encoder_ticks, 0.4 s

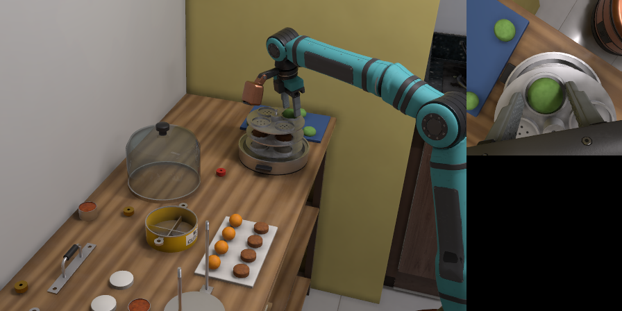R joints 44 12 79 -11 92 -74, 537 -523 166, -18 -10 -98, -50 87 0, 57. Camera 660 1252 1019, 3 -86 -50, -100 -5 3
2550,2183,2947,1918,3098,1205,57

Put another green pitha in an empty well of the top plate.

2603,2236,2849,1915,3132,1144,57
